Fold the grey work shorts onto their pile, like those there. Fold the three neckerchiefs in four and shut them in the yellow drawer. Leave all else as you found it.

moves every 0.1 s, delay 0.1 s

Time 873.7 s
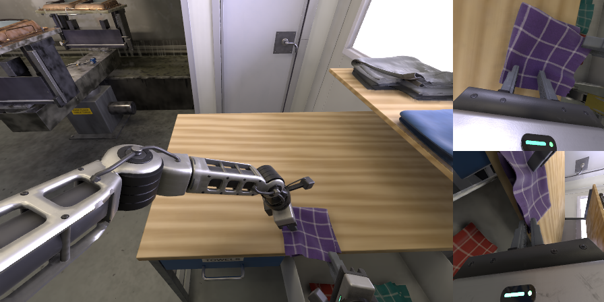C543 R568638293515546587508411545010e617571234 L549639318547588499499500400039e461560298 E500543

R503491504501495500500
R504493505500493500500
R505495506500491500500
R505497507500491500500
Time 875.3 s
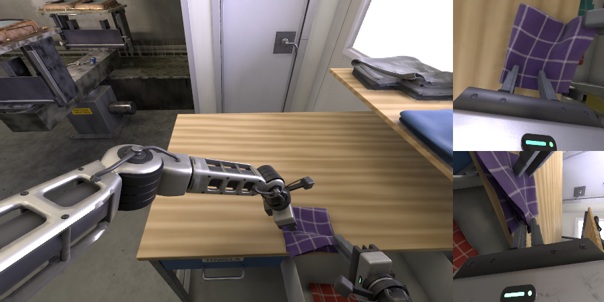C543 R572630301494549587496413548010e624554235 L549639318547588499499500400039e461560298 E500543

R503502501500495500500
R504506500501495500500
R503508500502495501500
R502509499502495501500
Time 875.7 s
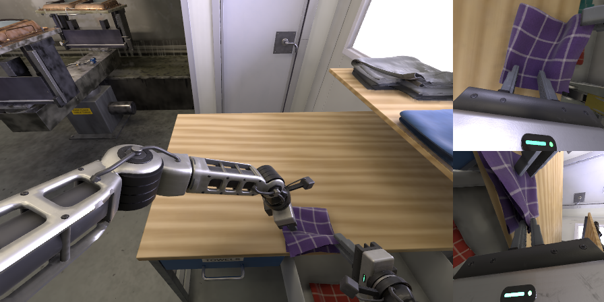C543 R573632302487548587493412547010e625552235 L549639318547588499499500400039e461560298 E500543

R502509496502496500500
R501507496
R501505497501499500500
hold
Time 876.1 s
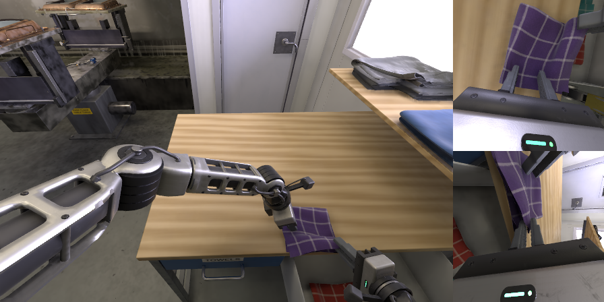C543 R573635300484546587491411545010e624554234 L549639318547588499499500400039e461560298 E500543

R501501500500499500500
R500500500
hold
hold
R500501498500502500500
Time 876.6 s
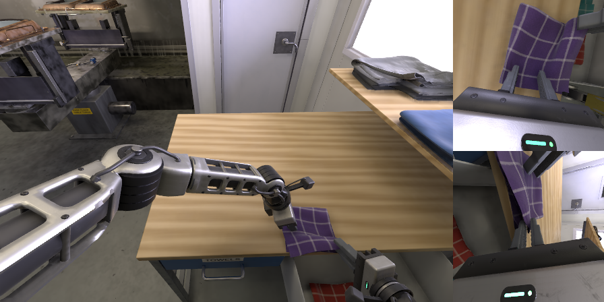C543 R573635300483546587491411545010e624554234 L549639318547588499499500400039e461560298 E500543

R499501496500504500500
R499502495500505500500
R499502495500505500500
R498502495500505500500
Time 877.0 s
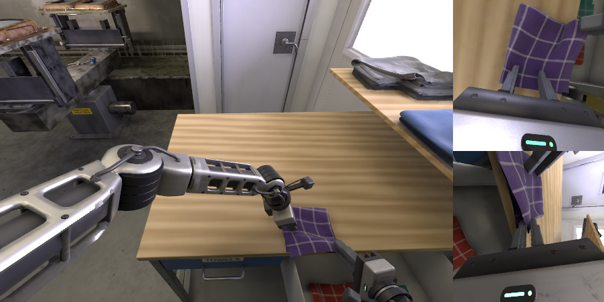C543 R573635299487546588493411545010e624555234 L549639318547588499499500400039e461560298 E500543

R499501495500504500500
R500501497500503500500
hold
hold
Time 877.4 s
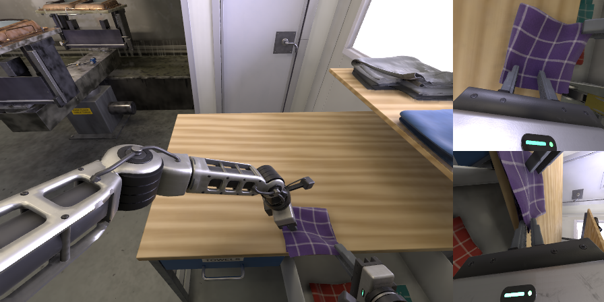C543 R573636297492546589496411545010e623557234 L549639318547588499499500400039e461560298 E500543

hold
hold
R500499501500500500510
R499498501500500500512
R499497502
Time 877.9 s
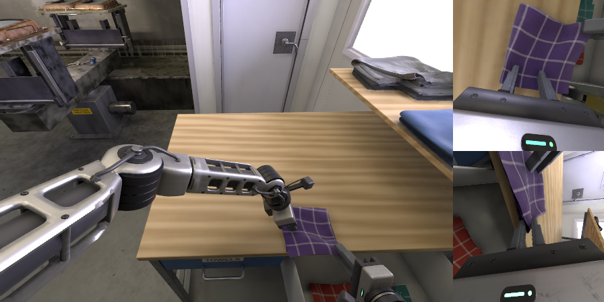C543 R573636297492546589496411545021e623557234 L549639318547588499499500400039e461560298 E500543

hold
hold
hold
R501500495500500501506
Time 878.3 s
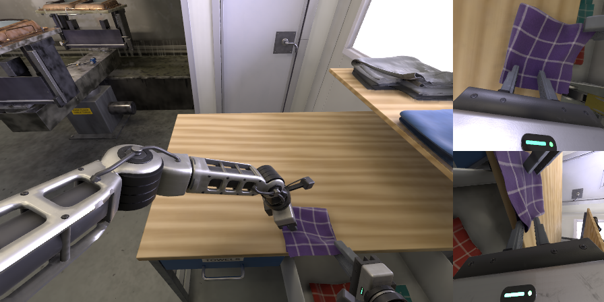C543 R572635297492546589496411545022e623557234 L549639318547588499499500400039e461560298 E500543

R502500489500500501516
R502500481
R501500476500500500509
R500502475
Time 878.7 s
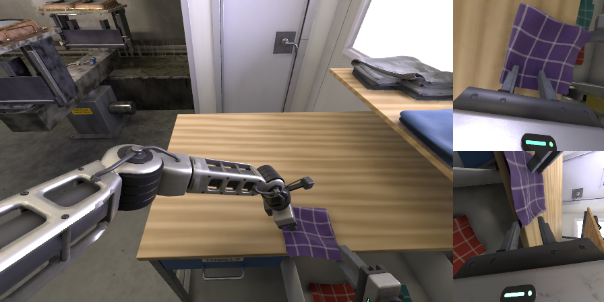C543 R573635290492546589496411545047e624555232 L549639318547588499499500400039e461560298 E500543

R498504477500501500508
R492509480500502500500
R485513483500502500505
R480513489500502500500
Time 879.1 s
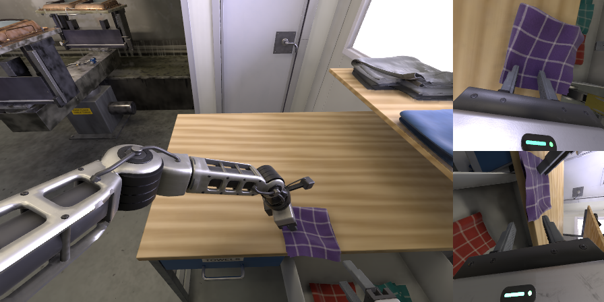C543 R570638282494546589497411546060e623558230 L549639318547588499499500400039e461560298 E500543

R478511496e489523503
R481508499
R486504501
R492502500
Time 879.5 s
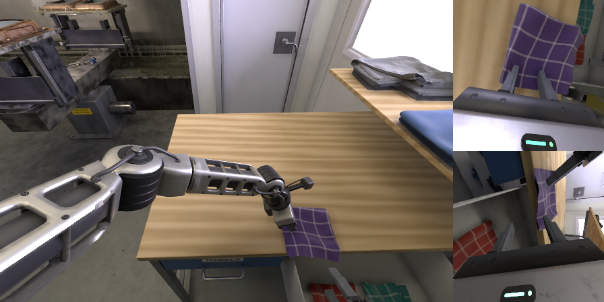C543 R562642280495545589498411545060e619568231 L549639318547588499499500400039e461560297 E500543

R497501501500500500503
hold
hold
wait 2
L500502498500499500500
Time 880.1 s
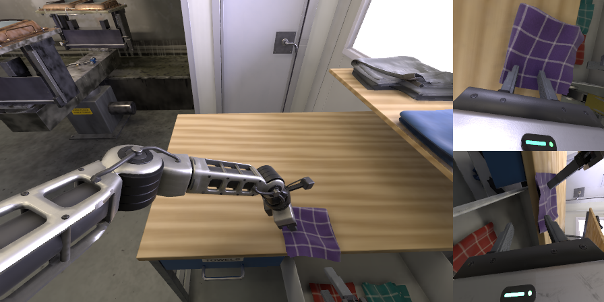C543 R561642280495545589498411545063e618569231 L549639318547588499499500400039e461560298 E500543

L500502496
L501502493500498500500
L501502490500497500500
L500502489500496500500
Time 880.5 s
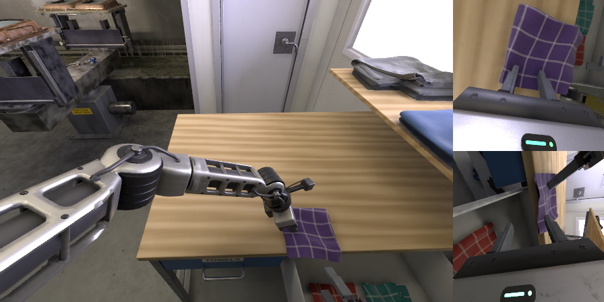C544 R561642280495545589498411545063e618569231 L549639316547588500500500400039e460559298 E500543

L500502490
L500502492499498501500
L500502493499498501500
hold
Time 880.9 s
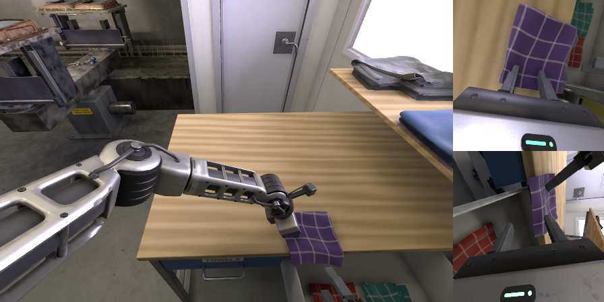C543 R561642280495545589498411545063e618569231 L549639313547588502504500400039e460558298 E500543

hold
hold
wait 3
R501501503501500500500
R502502507503501500500
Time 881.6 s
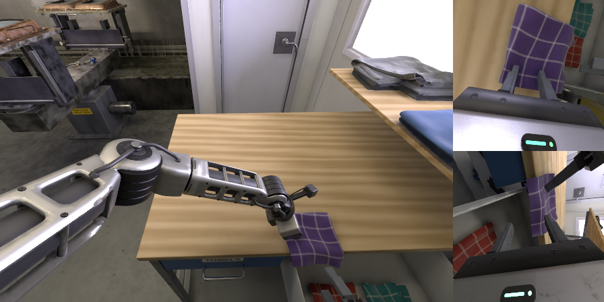C543 R561642280495545589498411545063e618569231 L549639312547588503505500400039e460558298 E500543

R502502513505501500500
R502502516506501500500
R502501518506501500500
R501500518504501501500
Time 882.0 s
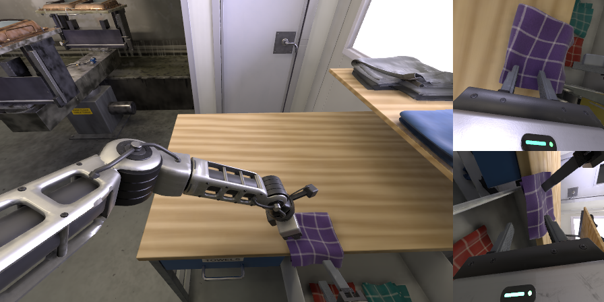C543 R562643286496539592498408539063e616572231 L549639312547588503505500400039e460558298 E500543

R500500518
R500500517500500500497
R499500517
R499498516500500500486
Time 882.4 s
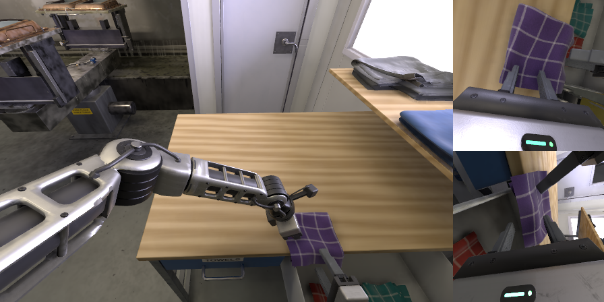C543 R562643294497536593499407536060e615573234 L549639312547588503505500400039e460558298 E500543

R499493510
R499488504500500500488
R499489498
R500493496
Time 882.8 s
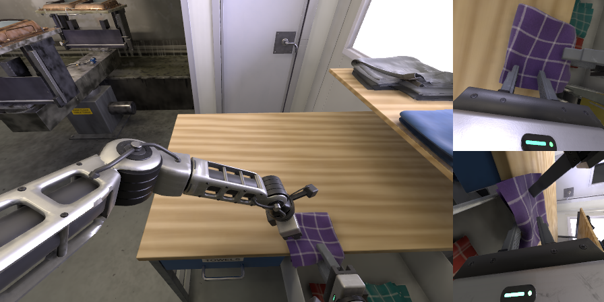C543 R561639297497536593499407536034e616572235 L549639312547588503505500400039e460558298 E500543

R500497496
hold
hold
hold
R500501500500500500493
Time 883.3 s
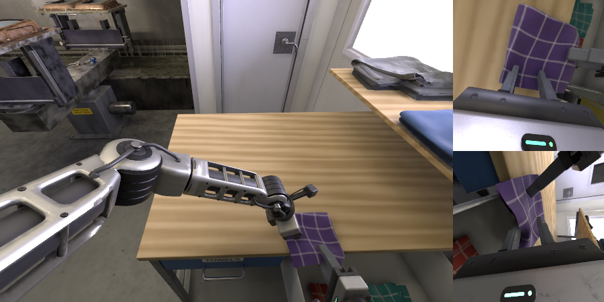C543 R561638296497536593499407536034e617571234 L549639312547588503505500400039e460558298 E500543

R500502500500500500482
R500503500
R500503500499500500493
R500502500497499500500
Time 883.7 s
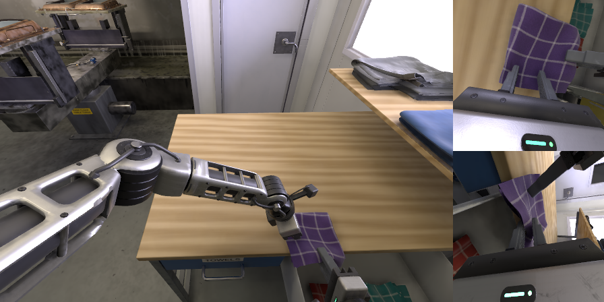C543 R561639296497536593499407536012e616571234 L549639312547588503505500400039e460558298 E500543

R500502501496499500494
R500502500
R500502500498500500495
R501502499499500500495
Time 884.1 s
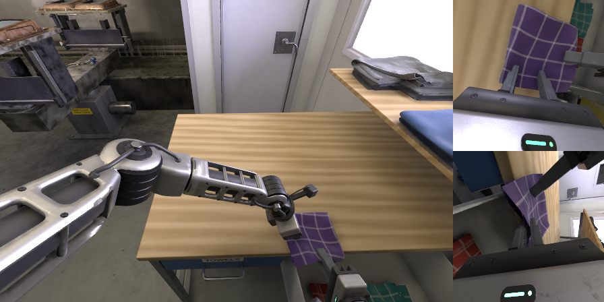C543 R561640296496540592499408540009e617570234 L549639312547588503505500400039e460558298 E500543

R501501500500500500495
hold
R500501500
hold
hold
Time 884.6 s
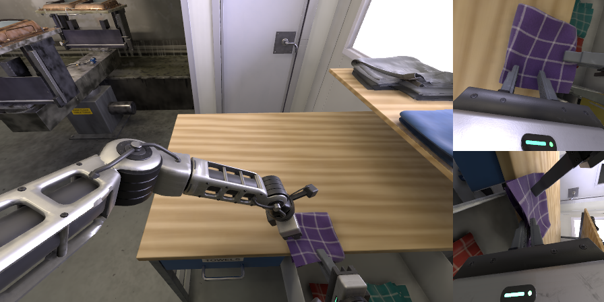C543 R562640295496541591499409541009e617570234 L549639312547588503505500400039e460558298 E500543

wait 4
R500499500500500500506
R500498501501500500510
R501497501503500500506
R501497501503501500504
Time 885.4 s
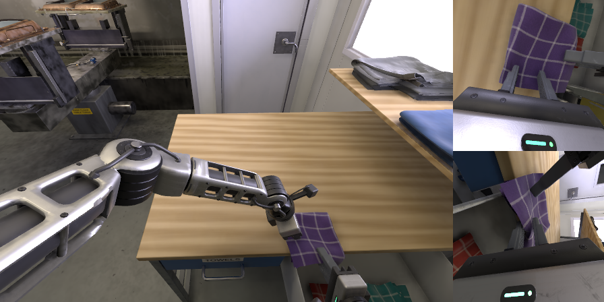C543 R562640296496540592499408540019e617570234 L549639312547588503505500400039e460558298 E500543

R500496500503501500500
R500496500504500500503
R500497498504500500500
R500497496503500500500
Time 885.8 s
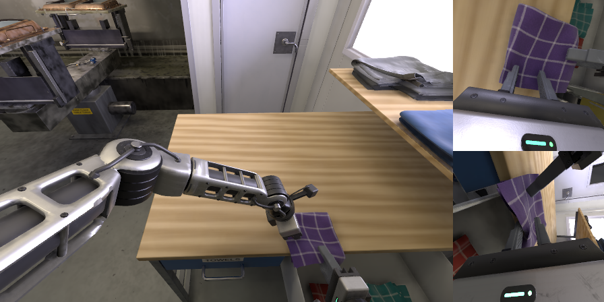C543 R562638296496534594499406534025e617571234 L549639312547588503505500400039e460558298 E500543

R500498495503500500500
R501498496
hold
R500500499
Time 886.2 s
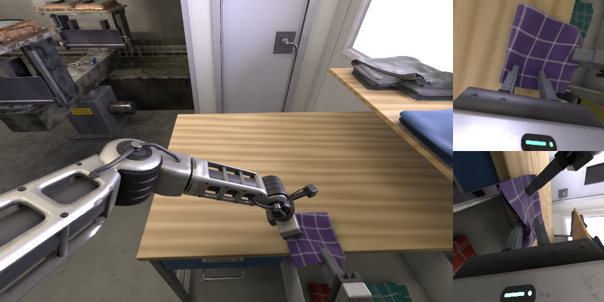C543 R562637294497531595499405531025e616571233 L549639312547588503505500400039e460558298 E500543

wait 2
R499500501
R498501501500500500494
R497502502
R496502502500500500491
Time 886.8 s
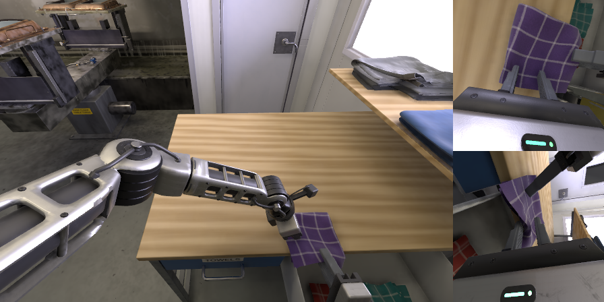C543 R561638294496531595499405531022e616572233 L549639312547588503505500400039e460558298 E500543

R496502501
R497503501500500500493
R498504501
R499503501500500500494
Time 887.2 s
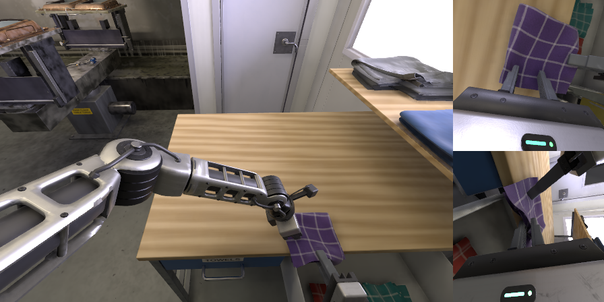C543 R560639294497531595499405531012e615573233 L549639312547588503505500400039e460558298 E500543

R499503500500500500494
R500503499500500500495
R500502499
hold
